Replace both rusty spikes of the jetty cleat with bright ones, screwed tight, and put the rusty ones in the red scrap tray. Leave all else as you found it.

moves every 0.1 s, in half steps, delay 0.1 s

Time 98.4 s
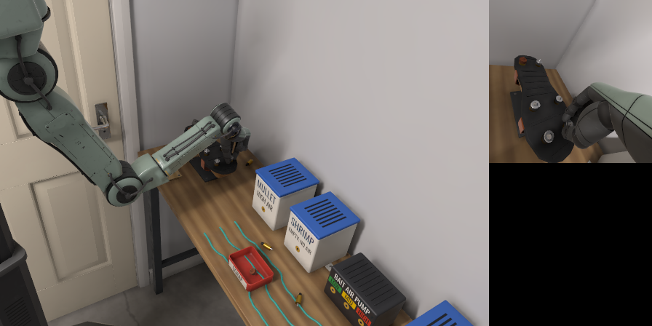C538 R510723542499600501544500590008t520542648i531568650m509570650r486550569e435695467

R500500500500568500500r500502499
R500500500500568500500
R500500500498568499500
R500500500498568499500
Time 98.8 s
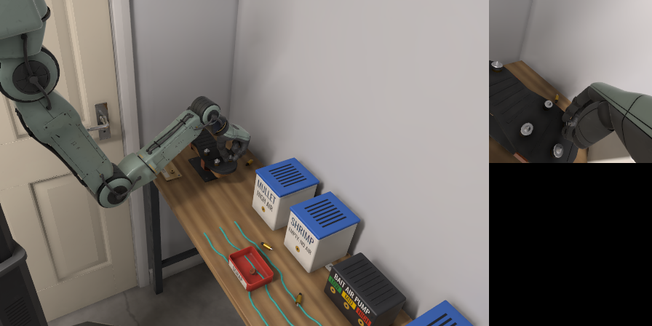C538 R509723543500600501584500554008t520542648i531568650m509570650r486552568e428697468

R500500500499572502500
R501500498499574502500t507530487m498483492
R501500498497576500500
R501500496497576500500
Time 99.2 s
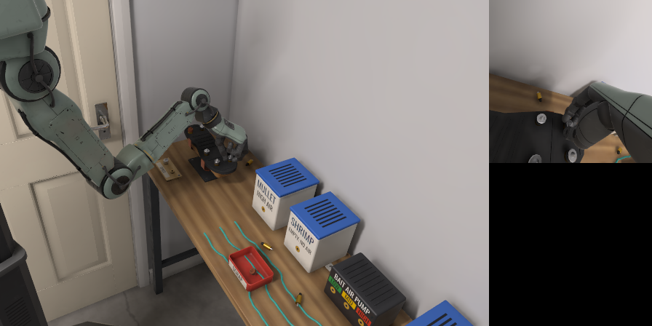C538 R509723543500600501600500503007t515543648i531566649m509572650r486552568e428695475

R501500496500562500500t511530487i497487495m498482491
R501498496500544500500
R499498494499524502500t515530487i497489495m497480490
hold
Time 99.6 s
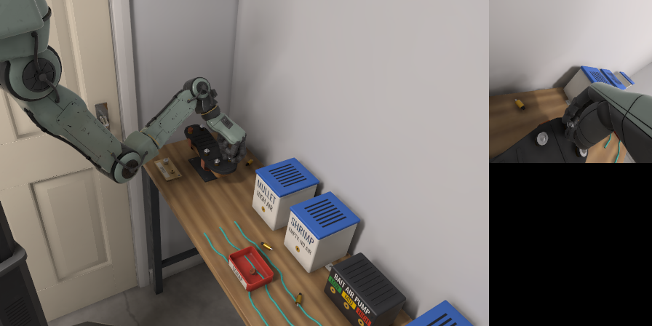C538 R510723544501600500591499458006t512543647i531564649m510572650r486552568e431690485

Rt517530487
Rt518529487m500482491
Rt514522492i497491496m501487494
Rt504507498i499497499m501496498
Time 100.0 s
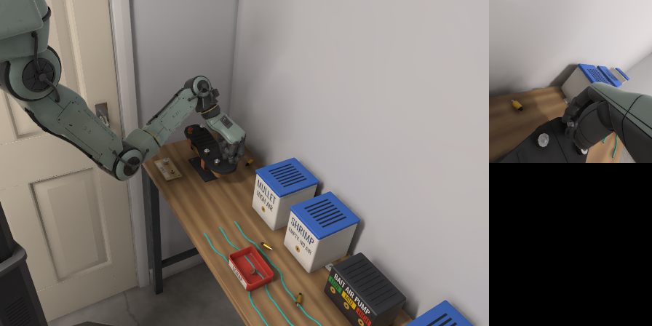C538 R509723544501600500589499455004t513544647i532565649m506570650r486552568e432689486

R502498494t499500500i500499500m500501500
R502498494502496501500t499499500i500501500
R500498493502488501500m500501500
R499500494499478502500t500500499i499501500m500501500
R501500496499466502500t500498499i499502499m500503500
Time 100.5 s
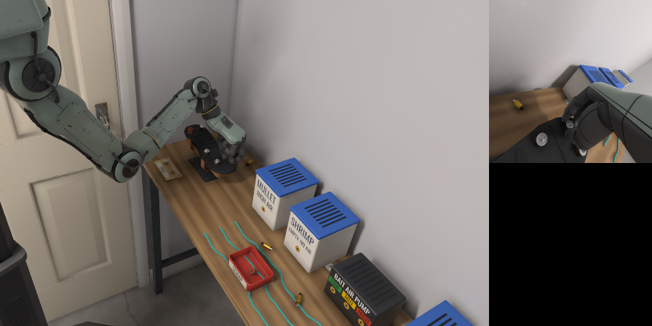C538 R509723543500600500592500460009t512541647i533567650m506572650r486552568e431690485

R500500497500448500500t503495500i499508499m500506500r500498503
R498502496500434500500t506494501i500510500m501504500r500497507
R498500496502430501500t506495502i499510500m502502500r500497508
R501500498502428501500t504498501i499504501r500498508
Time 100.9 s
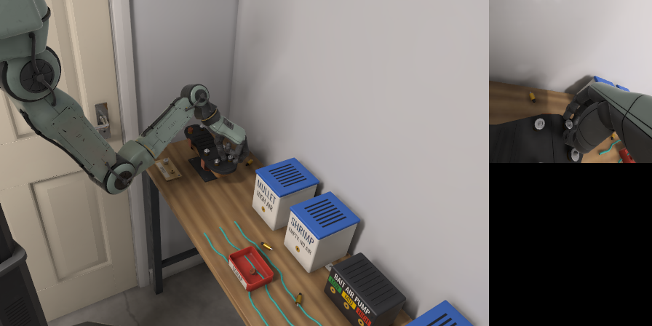C538 R509723543500600499600500500021t516536647i532576649m506577650r487550572e428694477

R502500501502428501500t502500501i499500501m501500500
R500500500503432500500i500498501r500500503
R500500500503446500500r500500502
R501500498503464500500
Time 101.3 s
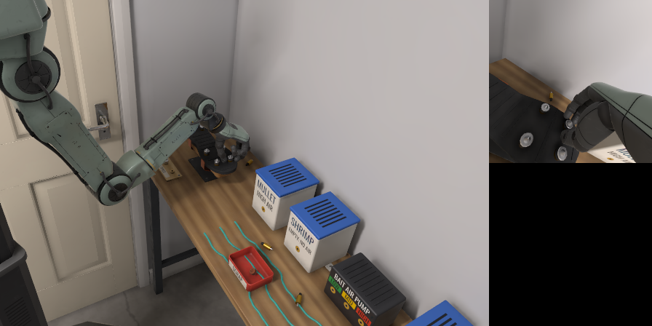C538 R510723543500600499589501545023t519535649i531578650m508577650r487548578e428697469

R500500500500478500500
R500500500500488500500t501500500
hold
hold
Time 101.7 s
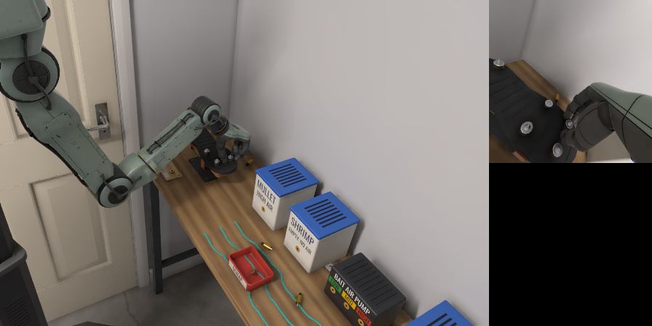C538 R510723542500600500579500562022t519535649i531577650m508577650r487548580e429697467

R499500502t500502500i500497500m500498500
Rt500505500i500494500m500495500
hold
R499500502500502500500t500505500i500494500m500495500
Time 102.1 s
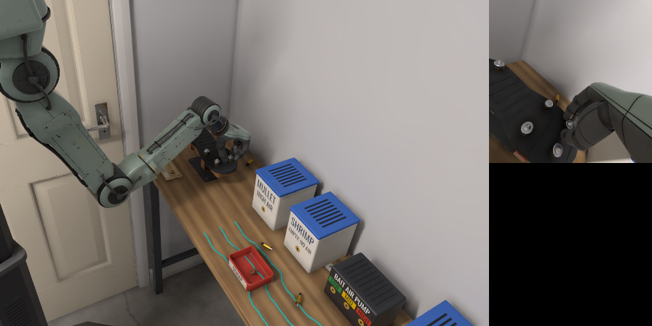C538 R509723543500600500579500562017t520538649i531573650m508574650r487548580e429697467

Rt500505500i500494500m500495500
Rt500502500i500493500m501500500
R500500500500502500500t501507498i499496498m500497498
R500500500500506500500t502521492i497490495m499490495r500500497
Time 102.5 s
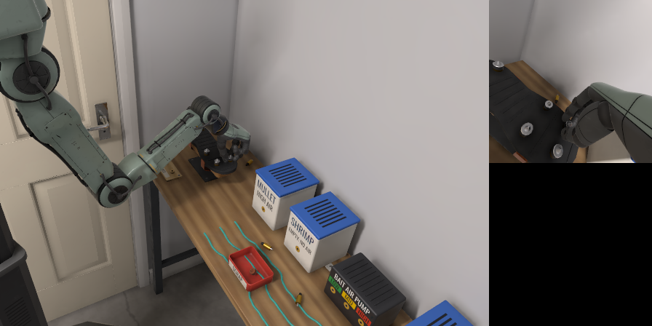C538 R510722543500600500580500561011t519540649i532569651m508572651r487548580e429697467

R498500499500520500500t504533486i496485493m499484492r500500496
R500500500500538500500t503526490i497488495m499488494
R500498500500554500500i497487495m500487494r500500496
R500498500500564500500
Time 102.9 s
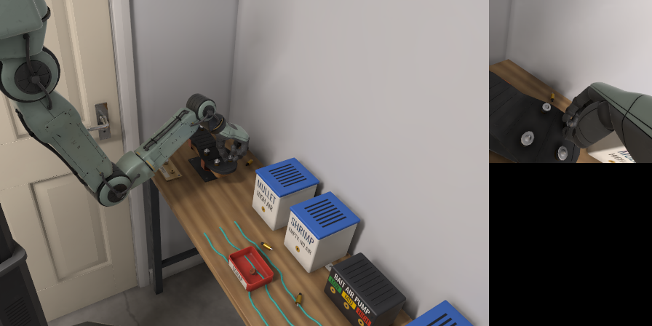C538 R509723543500600500591500542008t517543648i531568650m508571650r487548576e427697468

R502498501498570499500t507524491r500500497
R500498500497574500500t510528489i498488495m498483492r500501497
R500498497500570500500t513533485i497486494m498480490r500501497
R501498496500556500500t514534484m498478489r500501497
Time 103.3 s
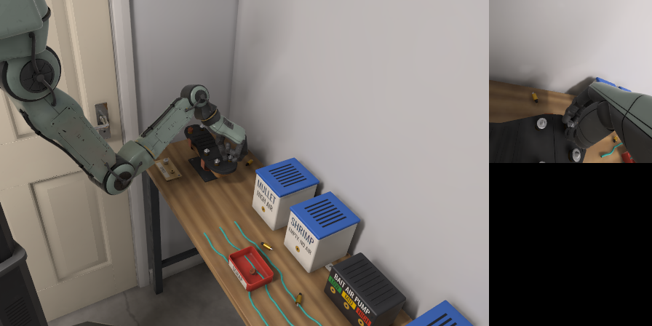C538 R509723544500600500600500490006t512544647i531564649m508573650r487549572e428694477

R501498496499538502500t516534485i497487495m499478490r500501497
R501498496499518502500i497488495m498477489
R499498494t519534485r500501498
hold
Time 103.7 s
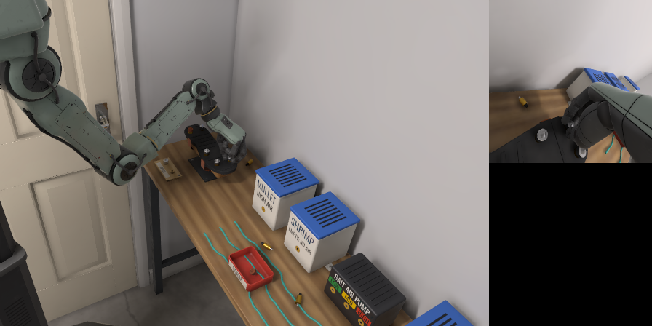C538 R509723544500600500595500468003t510545647i531562648m508572650r487550569e430691483

Rt520533484i496488494m502480490r500502499
Rt511519494i497493497m502489495r500501500
Rt500501500i499498500m500499500r500499501
Rt498499500i499499500m497500500
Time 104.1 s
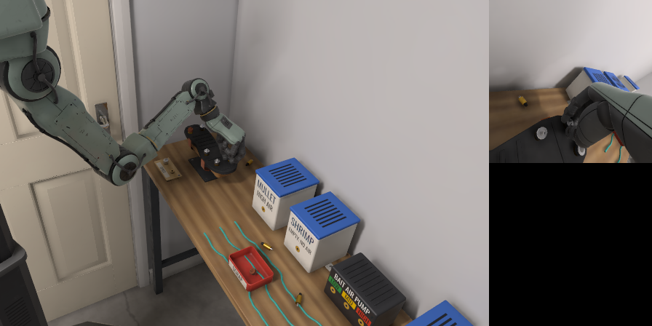C538 R509723543500600500595500467002t513546647i533565649m508571650r487552567e430691483

Rt499499500
Rt501499499i499501499m500501499
Ri499502499m500501499
Rt501496499i500505499m500504499
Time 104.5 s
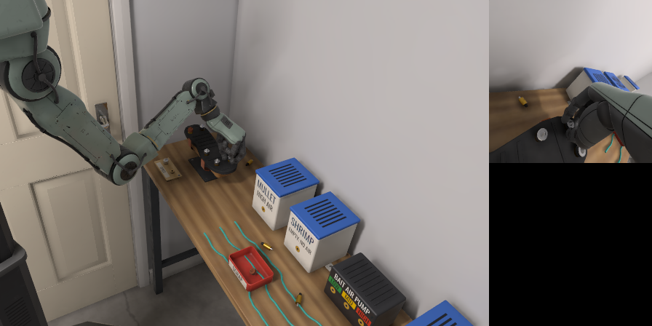C538 R509723544500600500594500467006t510543647i532564649m505572650r487550569e430691483

Rt505490501i499513500m501509500r500499505
Rt509488502i499516500m502510500r500499507
Rt508492502i499515501m503506501r500499507
R499500502500500500500t504497501i499505501m502501500r500499506
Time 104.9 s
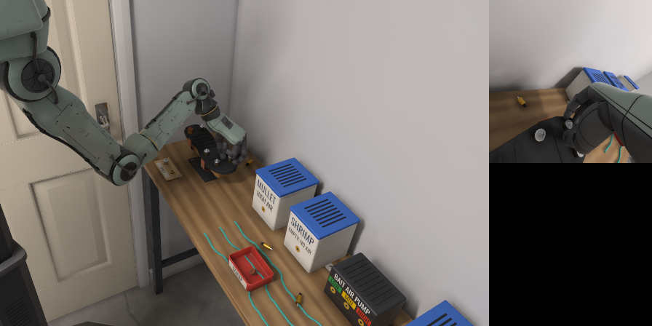C538 R509723543500600500594500467028t516533648i531579649m506581649r487549574e430691483

Ri499498501m502498500r500500504
R502494501500498500500t501501500r500500503
R500484500500492500500
R496472502501484498500i500499500
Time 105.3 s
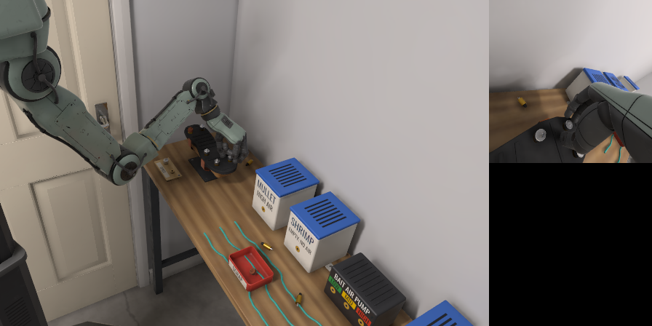C538 R509722543500600500595500468029t519532648i530580650m508580649r487549579e430691483

R490462507505476496500
R478462516509464491500
R463470530516450484500
R448480541518444478500
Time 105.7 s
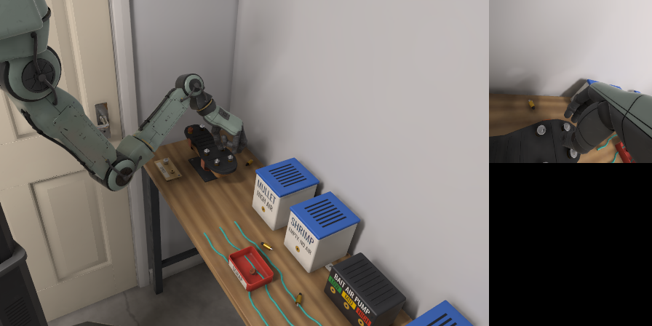C538 R507715545503600504599497486028t519532648i530579650m508580649r487548579e428693479

R439488550519442474500
R434496558516442474500
R428498566507446480500
R426496572494452491500
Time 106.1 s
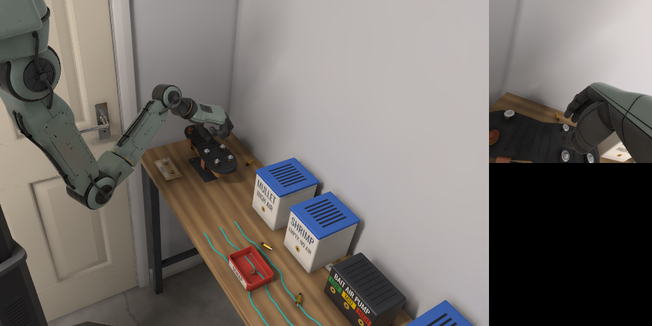C538 R493711559517596521592477533028t519532648i530579650m508580649r487548579e417699467

R427496578481462506500
R433502580474470516500
R440512573470474521500
R454522553476478517500
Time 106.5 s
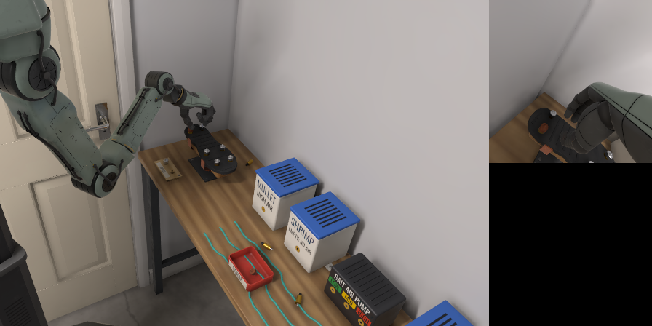C538 R477711575508599510580488559028t519532648i530579650m508580649r487548579e417697475

R473530530486482509500
R487532511494488505500
R497526500500492503500
R500518500502494501500
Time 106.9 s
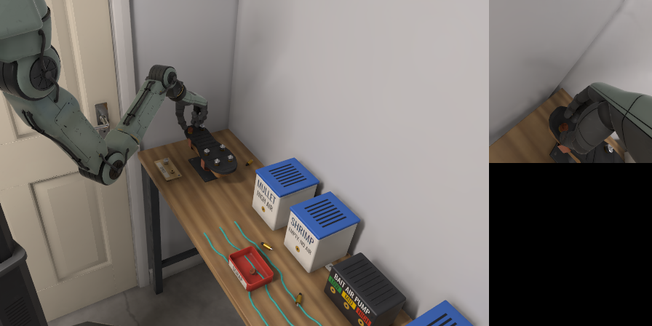C538 R471718580500600499572500569028t520532648i530579650m508580649r487548579e420693484

R500510500
R500504500
hold
hold
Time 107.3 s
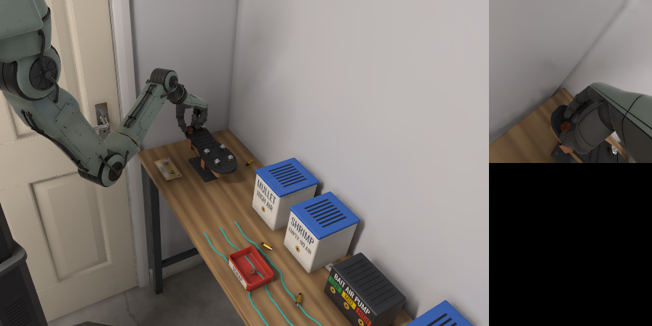C538 R471720580500600500571500570028t520532648i530579650m508580649r487548579e420694483

hold
R500504500t500501500i500497500m500498500
R500508500t500503500i500496500m500496500
R500510500i500495500m500496500
R500510500500498500500t500503500i500495500m500496500
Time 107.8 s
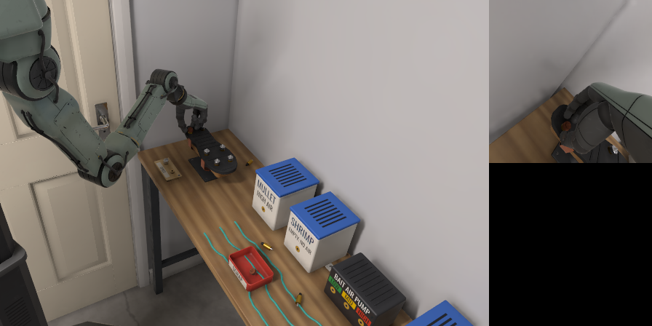C538 R471721580500600500571500570025t520533648i530577650m508578649r487548579e420694482

R500508500t500503500i500495500m500496500
R500506500i500495500m500496500
R500506500t500503500i500495500m500496500
Rt500503501i500501500m500501501
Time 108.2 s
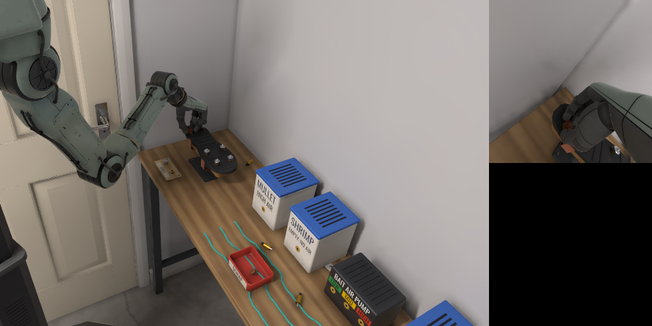C538 R471722580500600500570500571016t520537648i531572650m508573649r487548579e419694482

R498502499500496500500t500503501i500501500
R498502499499492502500t500504500
R500502500499484502500t500506500m500502500
R502502501500476500500t499506500
